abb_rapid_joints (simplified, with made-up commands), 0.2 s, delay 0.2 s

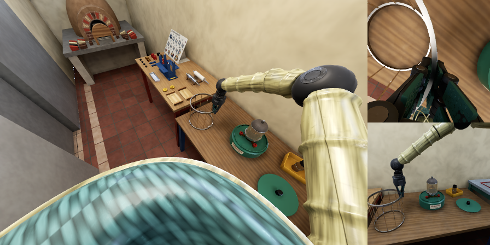R joints 103 -17 43 65 -50 -53 61, 762 296 917, 0 0 -100, 2 -100 0, 6. Torso joints 780. Base. Camera 106 50 1621, 46 40 -80, 66 -75 0
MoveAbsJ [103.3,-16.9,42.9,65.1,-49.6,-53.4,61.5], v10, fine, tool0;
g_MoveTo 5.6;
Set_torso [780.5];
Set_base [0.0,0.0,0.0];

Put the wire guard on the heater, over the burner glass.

MoveAbsJ [104.8,-15.3,44.1,67.3,-48.9,-51.8,61.1], v60, fine, tool0;
g_MoveTo 0.2;
